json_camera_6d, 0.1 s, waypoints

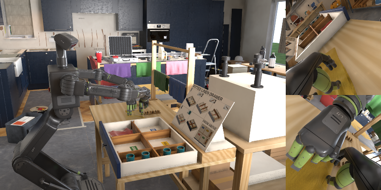R -10 134 1953, 0 95 30, -9 -30 95, 38, tips 15 20 124, 24 73 125, 7 73 125, -10 40 66, -21 39 60. L -106 138 1948, 0 96 27, -10 -27 96, 39, tips 15 -20 125, 24 -74 125, 6 -74 125, -9 -40 66, -21 -39 60. Base. Camera 717, 0 -96 -28
{"right": {"position": [-0.010, 0.134, 1.953], "rotation": [-0.996, 0.025, -0.086, -0.090, -0.296, 0.951], "gripper": 0.038, "thumb": [0.015, 0.020, 0.124], "index": [0.024, 0.073, 0.125], "middle": [0.007, 0.073, 0.125], "ring": [-0.010, 0.040, 0.066], "little": [-0.021, 0.039, 0.060]}, "left": {"position": [-0.106, 0.138, 1.948], "rotation": [-0.995, 0.025, -0.098, -0.101, -0.265, 0.959], "gripper": 0.039, "thumb": [0.015, -0.020, 0.125], "index": [0.024, -0.074, 0.125], "middle": [0.006, -0.074, 0.125], "ring": [-0.009, -0.040, 0.066], "little": [-0.021, -0.039, 0.060]}, "base": [0.000, 0.000, 0.000]}

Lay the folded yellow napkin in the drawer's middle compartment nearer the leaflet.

{"right": {"position": [-0.009, 0.149, 1.958], "rotation": [-0.996, 0.031, -0.084, -0.090, -0.298, 0.950], "gripper": 0.038, "thumb": [0.015, 0.020, 0.124], "index": [0.024, 0.073, 0.125], "middle": [0.006, 0.074, 0.125], "ring": [-0.010, 0.041, 0.066], "little": [-0.021, 0.039, 0.060]}, "left": {"position": [-0.108, 0.152, 1.954], "rotation": [-0.995, 0.024, -0.097, -0.100, -0.265, 0.959], "gripper": 0.039, "thumb": [0.015, -0.020, 0.124], "index": [0.025, -0.074, 0.126], "middle": [0.006, -0.074, 0.125], "ring": [-0.009, -0.040, 0.066], "little": [-0.021, -0.039, 0.060]}, "base": [0.000, 0.000, 0.000]}
